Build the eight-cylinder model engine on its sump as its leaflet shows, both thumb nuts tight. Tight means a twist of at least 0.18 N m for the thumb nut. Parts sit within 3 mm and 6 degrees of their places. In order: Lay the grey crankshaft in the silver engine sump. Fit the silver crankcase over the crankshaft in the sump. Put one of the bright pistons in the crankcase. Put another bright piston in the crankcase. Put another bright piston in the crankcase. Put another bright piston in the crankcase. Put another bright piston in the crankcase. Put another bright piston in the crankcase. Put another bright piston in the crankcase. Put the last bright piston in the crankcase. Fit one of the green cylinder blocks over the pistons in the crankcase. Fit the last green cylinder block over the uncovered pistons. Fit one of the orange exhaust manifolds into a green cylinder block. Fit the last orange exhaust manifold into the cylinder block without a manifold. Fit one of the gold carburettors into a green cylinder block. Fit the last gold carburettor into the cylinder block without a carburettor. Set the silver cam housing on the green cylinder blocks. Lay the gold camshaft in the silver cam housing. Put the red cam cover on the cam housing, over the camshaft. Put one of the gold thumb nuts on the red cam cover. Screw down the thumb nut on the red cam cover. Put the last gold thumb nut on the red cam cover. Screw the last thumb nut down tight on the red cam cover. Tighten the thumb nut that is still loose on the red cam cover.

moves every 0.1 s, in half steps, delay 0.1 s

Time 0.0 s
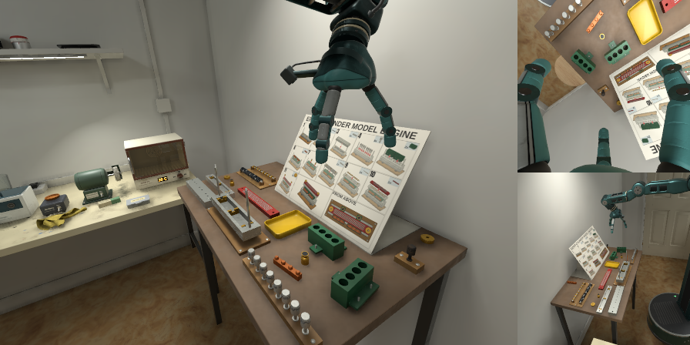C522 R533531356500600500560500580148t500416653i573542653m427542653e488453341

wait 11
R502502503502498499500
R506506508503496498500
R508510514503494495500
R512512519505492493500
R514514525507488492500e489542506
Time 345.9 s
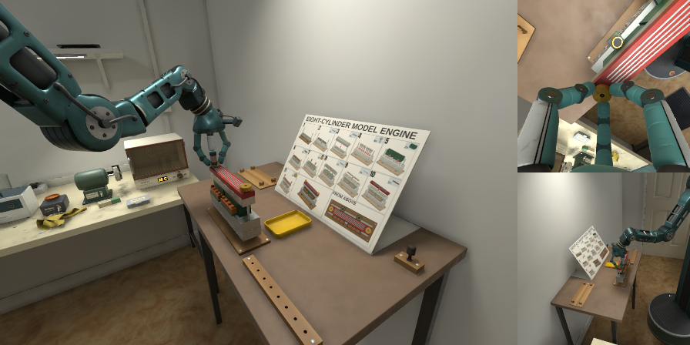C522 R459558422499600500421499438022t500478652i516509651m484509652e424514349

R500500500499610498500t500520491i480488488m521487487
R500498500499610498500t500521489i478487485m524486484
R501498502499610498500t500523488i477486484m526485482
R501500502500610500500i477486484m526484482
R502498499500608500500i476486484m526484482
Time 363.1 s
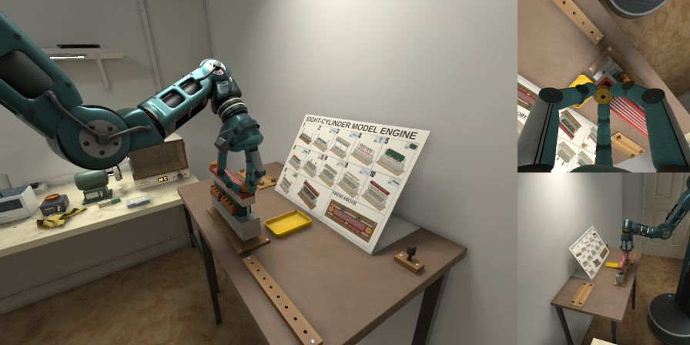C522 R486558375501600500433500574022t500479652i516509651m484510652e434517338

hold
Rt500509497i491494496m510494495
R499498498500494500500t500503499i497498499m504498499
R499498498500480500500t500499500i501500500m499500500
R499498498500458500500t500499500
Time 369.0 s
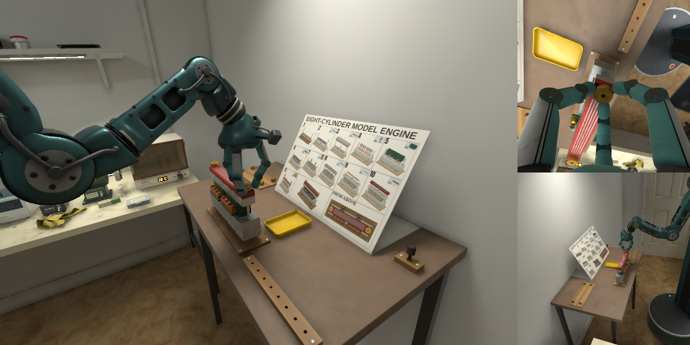C522 R486558375499600500404499473028t500477653i520512652m482510653e427524325

R503500501500616500500t500521491i478487488m521488487
R500500500498616501500t500526486i473484482m528484480
R499500498498608501500t500519491i482489490m521488487
R497498499497570499500t500517492i483490491m519488488
R497498499499528498500t500516492
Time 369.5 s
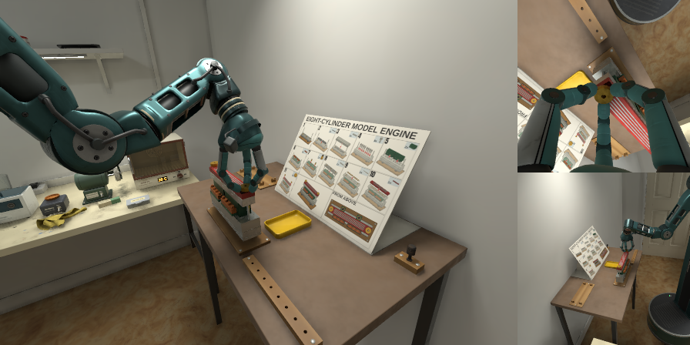C522 R486558375500600501426499567021t500481652i517510651m484510652e433518337

R497498499500506500500i483490490
Rt500519491i480488488m522487486
Rt500521489i478487486m525485484
R499500498500500500500t500523487i475486483m527484481
Rm527484481
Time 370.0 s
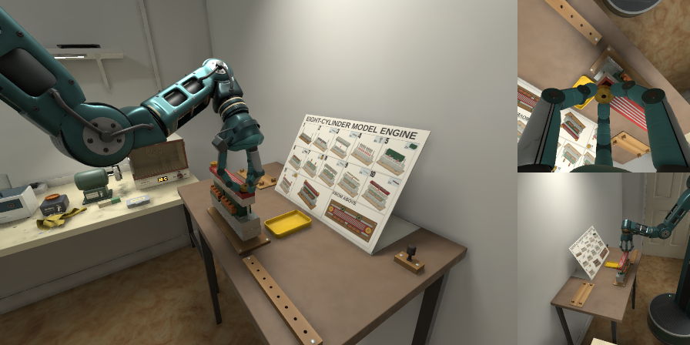C522 R486558375500600500435500576021t500481652i517510651m484510652e434517338

Rt500522488m527484481
Ri475486484m527484481
R498498501t500519490i479488487m524486485
Rt500508497i490495496m511494495
Rt500499500i500500501m500500501
Ri501500500m499501500
Rt500499499i501501499m499501499
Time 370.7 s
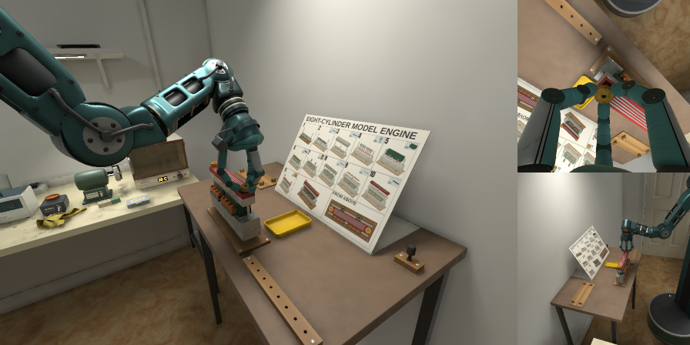C522 R486558375500600500435500576023t500480653i517510652m483510652e434517339

Rt500499499i502501499m499501499
hold
hold
Ri499500500
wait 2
R500500500500478500500
R500500500501454502500
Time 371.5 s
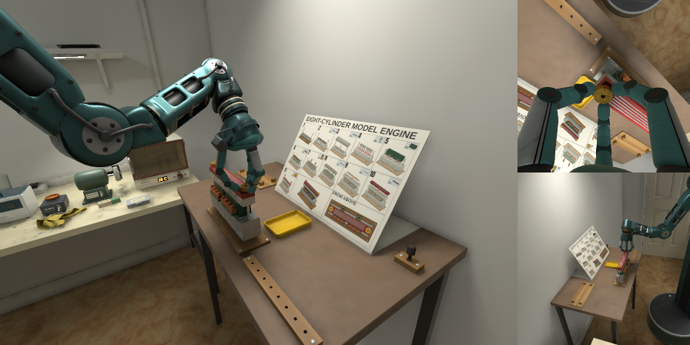C522 R486558375500600500435500576027t500478652i519511651m481511652e434517339

R499500498501424502500
R499500498500400500500
R497500499499388498500
R499500498502384499500
R500500500502384499500
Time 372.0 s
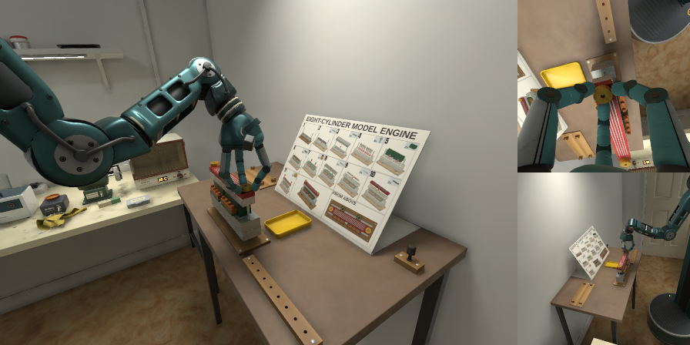C522 R486558375499600500401499517028t500477652i519511651m481511652e429522330

R500500500502392499500
R500500500501430497500t500501500
R502500499
R500500500500496500500
Rt500501500
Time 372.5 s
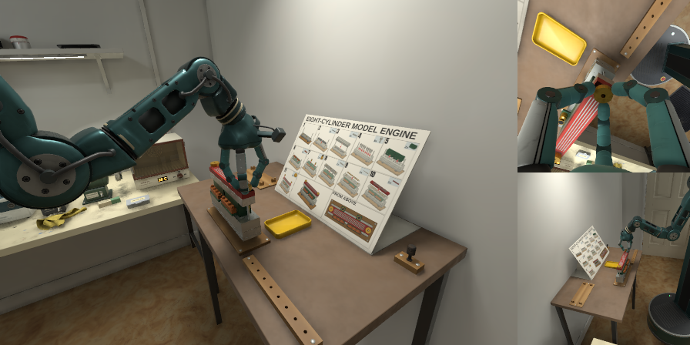C522 R486558375500600500415500447028t500478652i519511651m481511652e426524323

Rt500502501i501500502m501499501
Rt500499500i499499501m503498500
R500500500500504500500i498499501m504498500
R499500498500520500500i496498500m504497500
R500500500500542500500i499499500m499500500
R500500500500574500500t500507498i492496496m508495496
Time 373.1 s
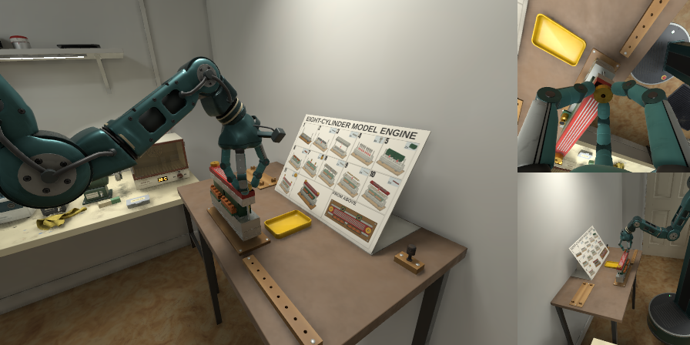C522 R486558375500600500412500452026t500477652i518510653m483510653e426524323

R500500500500600500500t500512496i487493493m514492492
R501500502500612500500t500512495i486492492m516491491
R501500502498616501500t500514494i485491492m517490490
R502500499498616501500t500516492i482490489m520488488
R502498499500610500500i483490490
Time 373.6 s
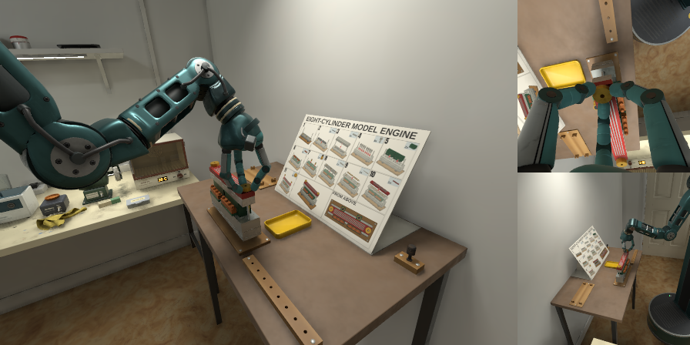C522 R486558375500600500406500533022t500479652i516509651m484509652e430521332

R502498499500572500500t500518491i480489488m523487486
Rt500520490i478487485m525485483
Rt500522489i475486483m527484481
hold
Rt500517492i481489488m521488487
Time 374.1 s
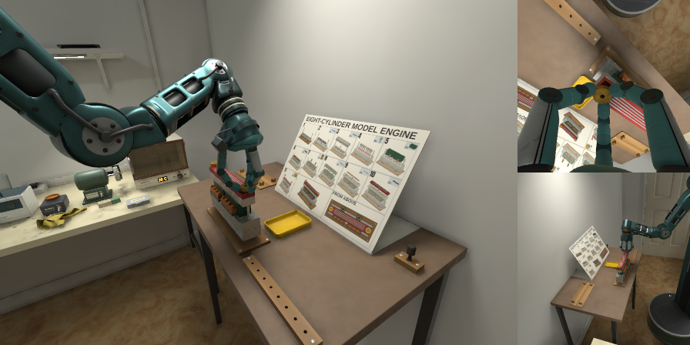C522 R486558375500600500435500576021t500479651i515509651m484509652e434517338

Rt500506498i493496497m508495497
Rt500499500i501500500m499500500
Rt500499500i501501500
Rt500498499i501501499m499501499
R502500499500500500500
R500500500t500499500
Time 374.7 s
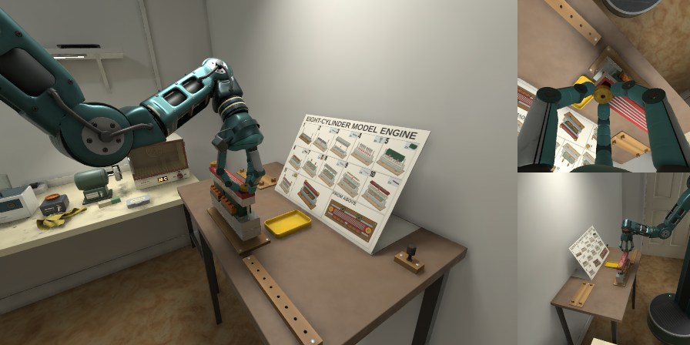C522 R486558375500600500435500576027t500477651i518510651m481511652e434517338

Rt500501500
hold
Rm501499500
hold
R500500500500496500500i499499500
R500500500500480500500
R500500500500458500500
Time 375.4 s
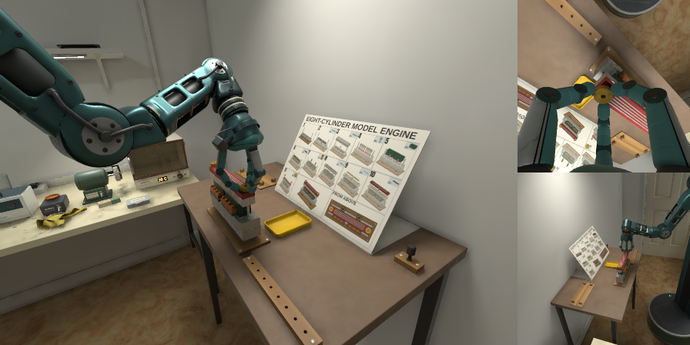C522 R486558375500600500433500575027t500478651i518510651m481511652e434517338

R499500498500426500500m502499499
R499500498500400500500m501499500
R499500498500386500500i498499500
R500500500502384499500t500501500
R500500500502384499500
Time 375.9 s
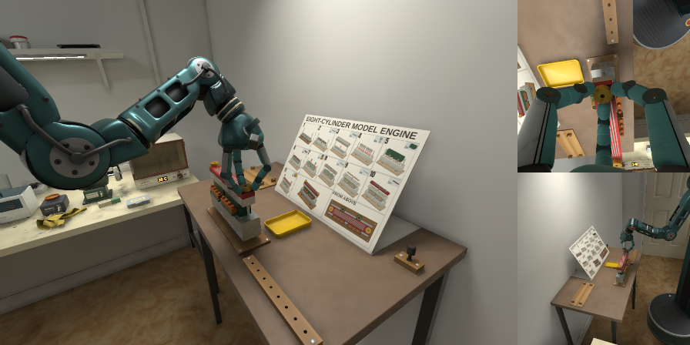C522 R486558375499600499400499507026t500477651i517510651m482511652e429522330

R500500500502392499500
R502500499502430499500m500500499
R502500499502472499500t500502500i498499499
hold
hold
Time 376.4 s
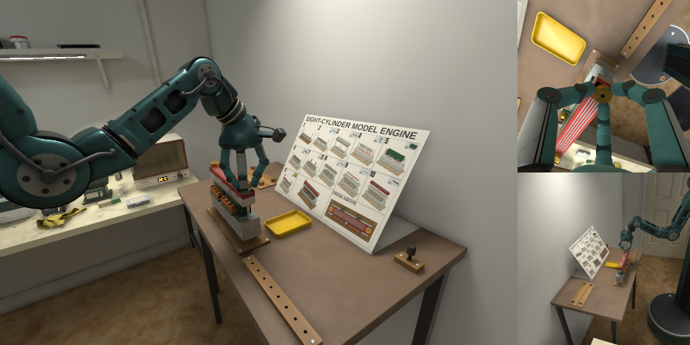C522 R486558375500600500415500447026t500478652i517510652m481511652e426524323

R498500501500502500500t500502499i497498498m502499499
R498500501500506500500t500508497i490494495m510494496
R498500501500520500500t500510496i487493494m512493494
R500500500500540500500t500511495i486492493m513493494
R500500500498572501500t500513494i484491491m515492492
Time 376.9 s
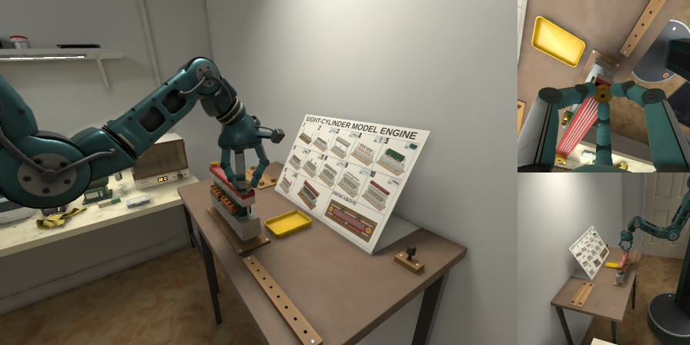C522 R486558375500600500410500456023t500479652i516509651m483510651e426524323

R500500500498600501500t500515493i482489490m517490491
R500500500500614500500
R500498500500616500500
R500498500500616500500
R503498501500610500500t500517492i481489489m520488488
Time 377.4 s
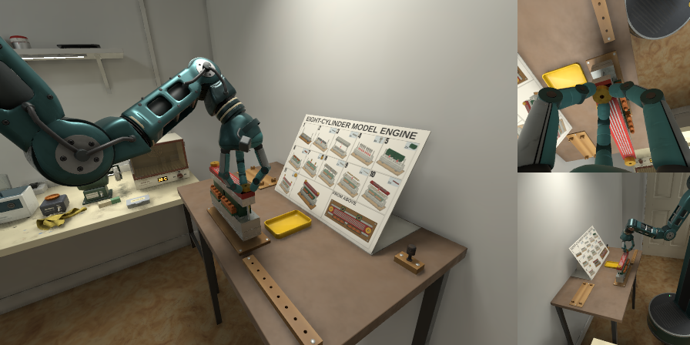C522 R486558375500600501409499542022t500479652i515509651m483510651e429521332

R503500501498572501500t500516493i483490490m519489489
R503500501498530501500t500517491i482489488m521488487
Rt500519490i478487485m523486485
Rt500521489i475485483m524486484
Rt500516492i480488488m519489489
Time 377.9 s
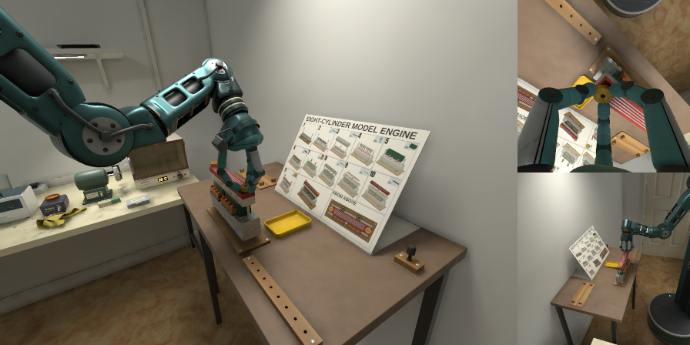C522 R486558375500600500435500576021t500480651i516509651m484509651e434517338

Rt500505498i493496497m507496497
Rt500499500i501500500m499500500
Rt500499500i501501500
Rt500499500m499500500
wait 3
R500500500500480500500
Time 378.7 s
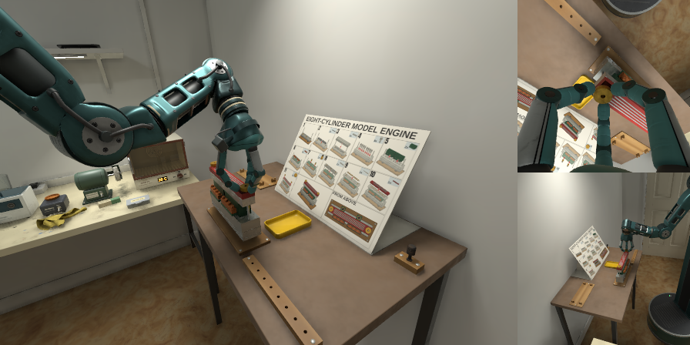C522 R486558375500600500435500576026t500477652i518510652m481511652e434517338

R500500500500456500500m501499499
R499500498500424500500
R499500498500400500500
R499500498502388499500
R500500500502386499500
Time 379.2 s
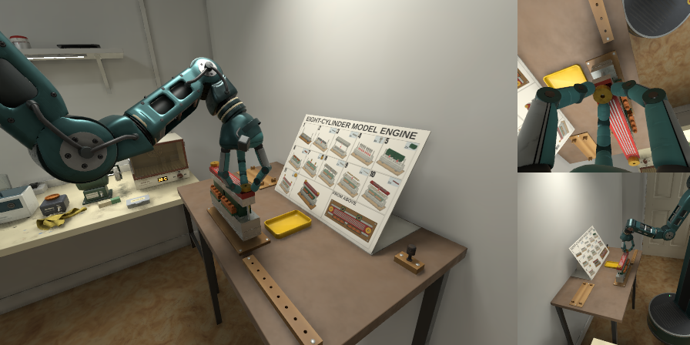C522 R486558375499600500404499527026t500477652i518510652m482511651e430520333

R500500500502384499500
R502498499502392499500t500501499
R502498499502430499500
R502500499501472497500
hold
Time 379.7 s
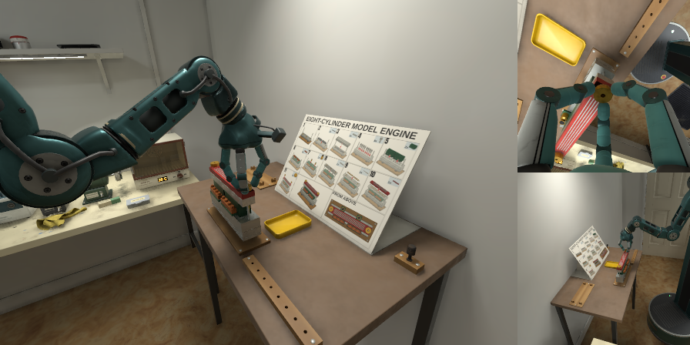C522 R486558375500600500415500448026t500477651i518510652m482510651e427524323

R500500500500500500500
hold
Ri498499499
Rt500507498i490494495m509495496
R498500501500504500500t500513495i483490491m516491492
R498500501500516500500t500513494i481489489m518490490
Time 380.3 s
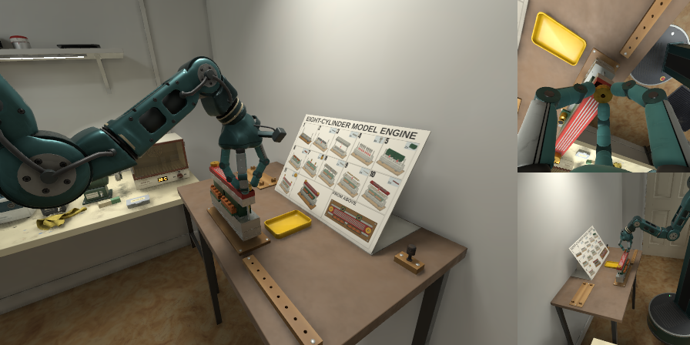C522 R486558375500600500415500448025t500478651i517510651m482510651e426524323

R498500501500532500500i482490490m517490491
R501500502500562500500t500514493i482489489m518490490
R500500500500586500500t500516492i479488487m520488488
R500500500500600500500t500518491i477486485m522487486
R501500502500602500500t500520490i476486484m524486485
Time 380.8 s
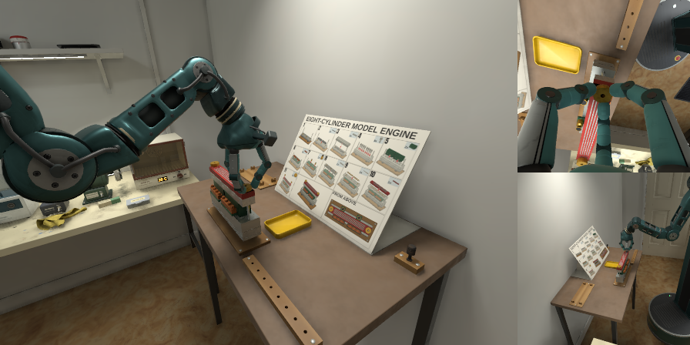C522 R486558375500600500401500485021t500479651i515509650m484509650e427523326

R503500501498604501500i477487485m523487485
R503500501498596501500
R504506498498564501500t500519491i479488486m521488487
R504510498i479488486m521488486
hold
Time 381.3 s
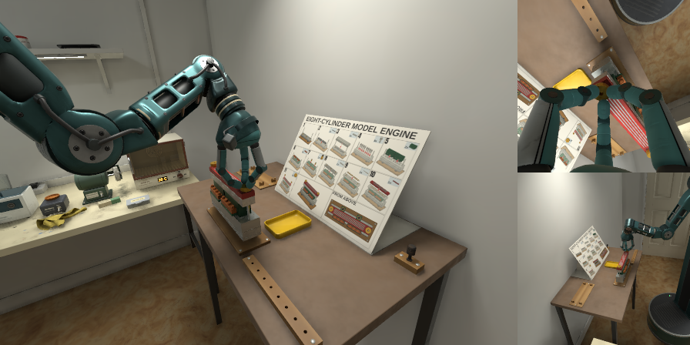C522 R485557375501600501420500559013t500484649i512507649m487507649e432519336

hold
R504502500500500500500
hold
hold
hold
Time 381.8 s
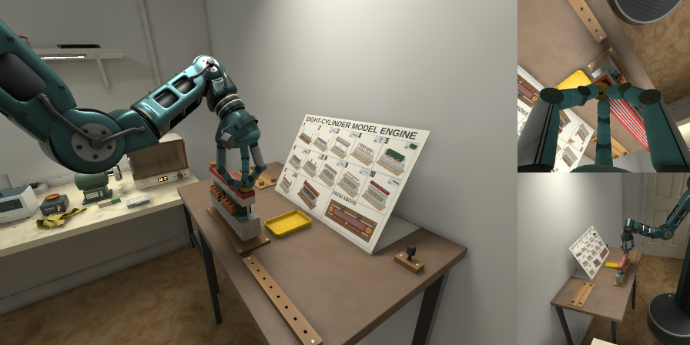C522 R485557376501600500420501560013t500483649i512507649m487507650e432519336

R502500499500500500500
hold
hold
hold
R500500500500500500500
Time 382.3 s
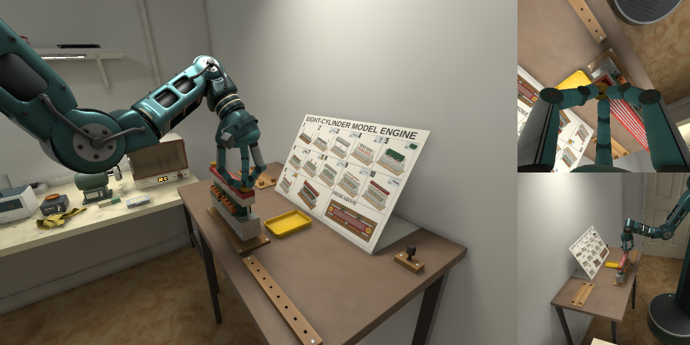C522 R485557376501600500420501560014t500483650i512507649m487507650e432519336

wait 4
Rt500511494i485492490m515491490
Rt500501499i498499498m503498498
Rt500494502i508505502m493504502
Rt500492503i511506503m491505503
Rt500491504m490506503
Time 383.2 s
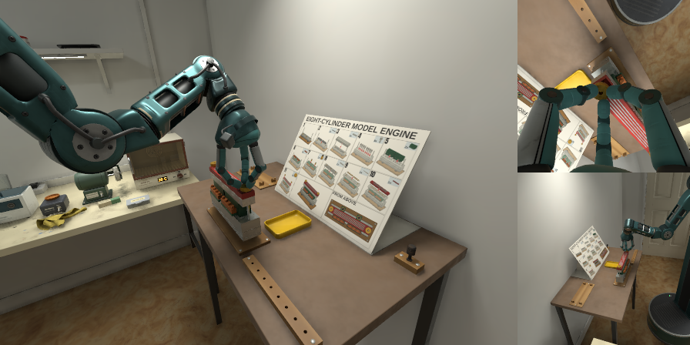C522 R485557376501600499420501560015t500482649i512507649m487508650e432519336

Rt500492504i505503502m495503502
Rt500496502
Rt500500499m501500500
Rt500502499
hold
R500498500t500499500i502501500m498501500
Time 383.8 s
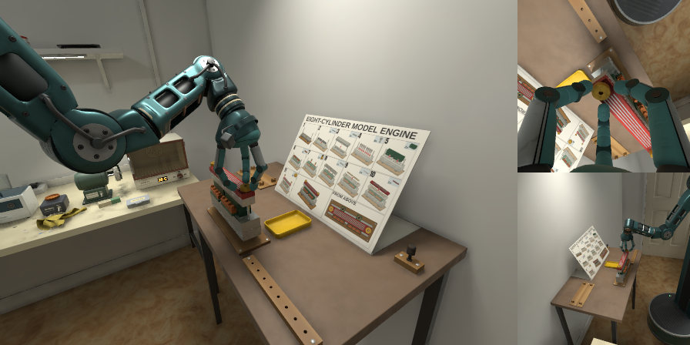C522 R485557376501600500420501560034t500474653i522513653m478512653e432519336

R503492497501504502500t500493500i507504500m493504500
R505482496t500487500i511506500m489507500
R503466497503500497500
R498454496503496492500
R491444495505490487500
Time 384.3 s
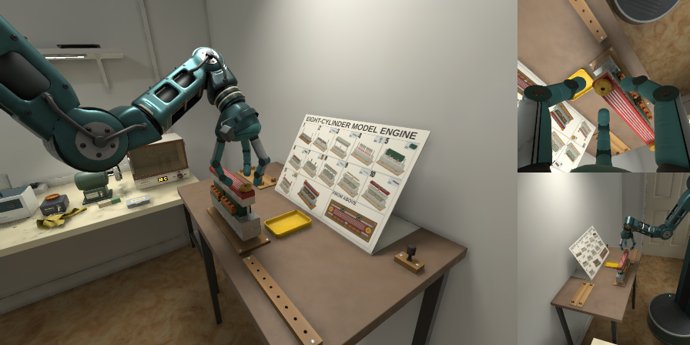C522 R486552375502600501421501561057t500462653i531518653m468518653e433518337

R486440493506486482500
R478438490506484478500
R475440487503486477500
R474452485500490480500
R478466488501492487500
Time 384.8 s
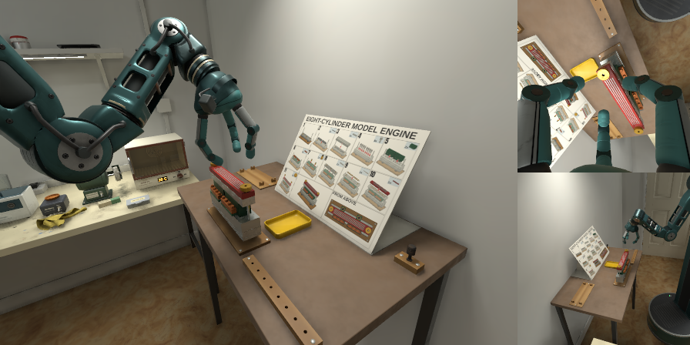C522 R482536373519598507415513551060t500461653i533519653m467519653e427521334

R486482493501496493500
hold
hold
hold
hold
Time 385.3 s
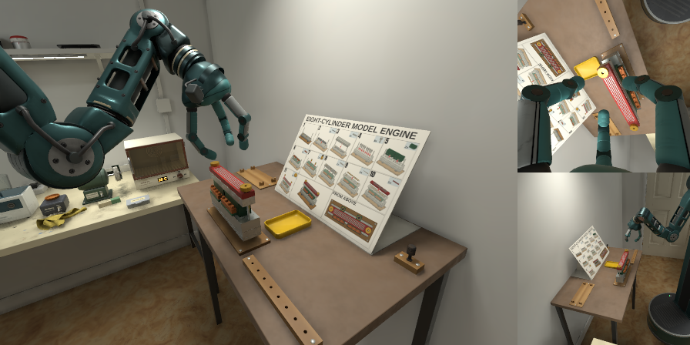C522 R479533371523597508415517549060t500461653i533519653m467519653e424522332

hold
hold
hold
hold
hold
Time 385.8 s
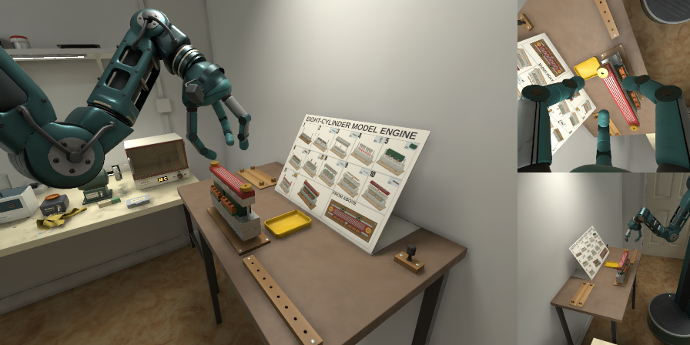C522 R479533371523597508415516549060t500461653i533519653m467519653e424522332

hold
hold
hold
hold
hold
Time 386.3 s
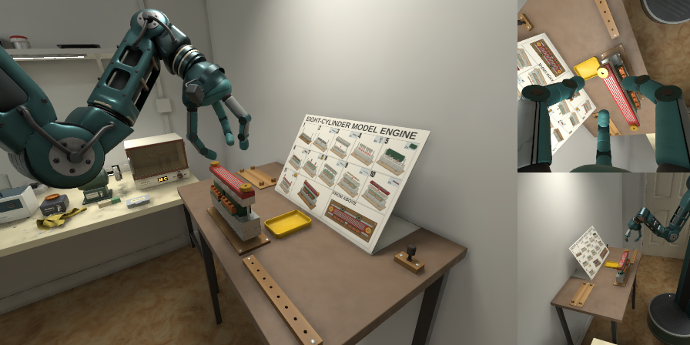C522 R479533371523597508415516549060t500461653i533519653m467519653e424522332

done
